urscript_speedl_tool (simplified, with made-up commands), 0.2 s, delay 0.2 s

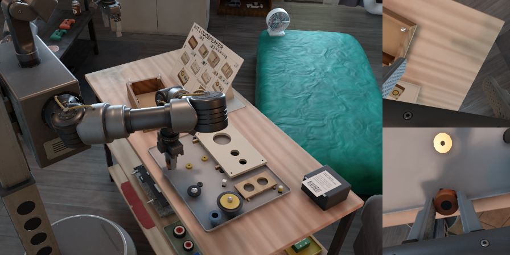R -69 1034 1040, 0 100 0, 52 0 -85, 31. L -346 789 1635, 0 100 0, -58 0 81, 110. Base. Camera 1892, 0 64 77, 100 -1 0

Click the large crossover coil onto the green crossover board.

right: speedl(in_tool([0.092, -0.117, -0.055, 0.00, 0.00, 0.00]), a=5)
right: rq_move(255)
left: speedl(in_tool([0.000, 0.000, 0.000, 0.00, 0.00, 0.00]), a=5)
left: rq_move(0)
set_base([0.000, 0.000, 0.00])
